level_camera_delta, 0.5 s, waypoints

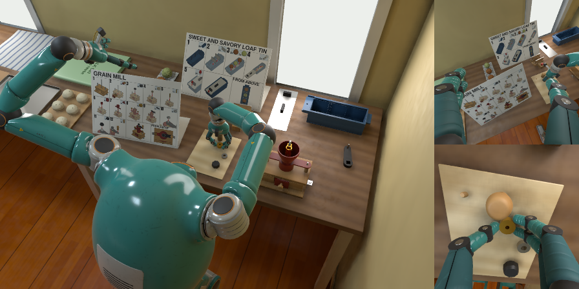R -44 1312 1074, 0 100 -1, 98 0 -19, 20, tips 0 -20 145, 12 18 147, -12 18 146. L -378 826 1094, 46 61 64, 71 18 -68, 126, tips 0 75 145, 12 -74 147, -12 -74 147. Base. Camera 1338, -3 77 63, 100 4 0

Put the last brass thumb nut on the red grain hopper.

R500499500500500500482t500512495i500490497m500492497 L500500500500500500500 B500500500
